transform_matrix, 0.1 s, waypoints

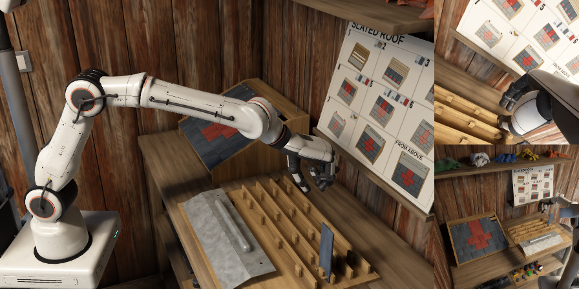R 795 40 225, 15 4 -99, 94 30 15, 18, tips 21 47 177, 33 86 178, 9 86 178, -14 57 94, -31 55 85. Base. Camera 647 -1070 928, -9 88 -46, 100 8 -4
matrix: -0.298 0.943 0.148 0.795 0.955 0.296 0.036 0.040 -0.010 0.152 -0.988 0.225; gripper: 0.018; thumb: 0.021 0.047 0.177; index: 0.033 0.086 0.178; middle: 0.009 0.086 0.178; ring: -0.014 0.057 0.094; little: -0.031 0.055 0.085
base: 0.000 0.000 0.000

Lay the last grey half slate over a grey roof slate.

matrix: -0.345 0.936 0.064 0.815 0.938 0.345 0.010 -0.059 -0.012 0.064 -0.998 0.224; thumb: 0.022 0.046 0.177; index: 0.033 0.087 0.178; middle: 0.009 0.087 0.178; little: -0.030 0.055 0.085
base: -0.001 0.000 0.000
